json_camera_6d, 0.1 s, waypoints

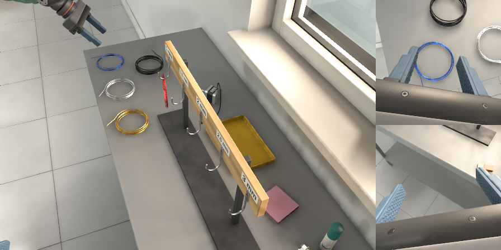R -254 216 536, 47 -3 88, 87 21 -45, 110. L -306 -309 1192, 64 52 56, -10 78 -61, 60. Base. Camera 755, 0 -70 -72
{"right": {"position": [-0.254, 0.216, 0.536], "rotation": [0.175, -0.977, -0.122, 0.865, 0.212, -0.455], "gripper": 0.110}, "left": {"position": [-0.306, -0.309, 1.192], "rotation": [0.760, -0.341, -0.553, -0.096, 0.783, -0.614], "gripper": 0.060}, "base": [0.000, 0.000, 0.000]}

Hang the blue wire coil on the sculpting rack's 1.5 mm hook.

{"right": {"position": [-0.253, 0.216, 0.536], "rotation": [0.175, -0.977, -0.122, 0.865, 0.212, -0.455], "gripper": 0.110}, "left": {"position": [-0.324, -0.319, 1.248], "rotation": [0.780, -0.468, -0.415, 0.058, 0.715, -0.697], "gripper": 0.060}, "base": [-0.001, 0.000, 0.001]}
